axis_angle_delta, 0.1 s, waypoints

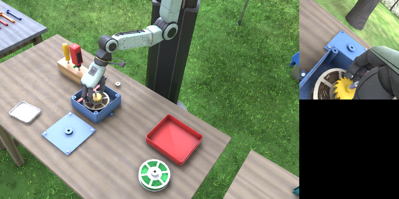R 478 -268 68, 0 0 -100, 91 -41 0, 47, tips 20 22 149, 31 88 150, 8 88 150, -13 48 80. Camera 1288 113 1021, -67 -10 -74, -22 97 7

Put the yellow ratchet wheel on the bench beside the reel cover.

position: 0.0 0.0 0.3; rotation: -0.04 -0.05 -1.00 0.5; gripper: 3.1; thumb: 0.1 0.9 -0.2; index: 0.0 -0.4 -0.1; middle: 0.0 -0.2 -0.1; ring: 0.0 0.0 -0.4
